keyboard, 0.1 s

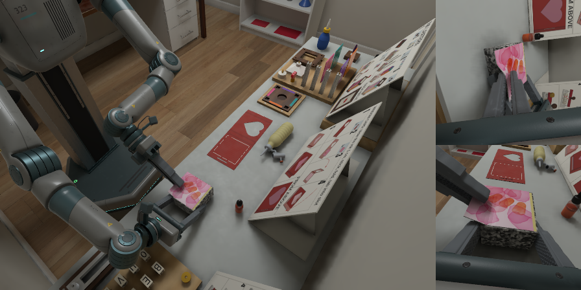R -102 760 386, 52 47 72, 81 0 -58, 82. L -140 715 426, 67 58 -47, 47 -82 -33, 9. Base. Camera 778, -2 78 63, 100 2 0

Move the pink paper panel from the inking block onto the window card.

R> x10 L> f1 s1
